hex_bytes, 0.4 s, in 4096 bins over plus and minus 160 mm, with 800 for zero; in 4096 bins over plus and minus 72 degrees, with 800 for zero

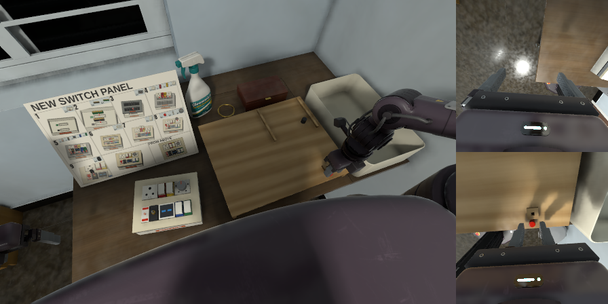R 336 615 283, 0 100 0, 93 0 36, 32. L -491 571 52, 0 100 0, 94 0 34, 110. Base. Head -20 60. Camera 698, 0 87 50, 100 0 0

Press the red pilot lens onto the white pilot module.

7FA80782D800800800B59800800800800800800000800800800800800
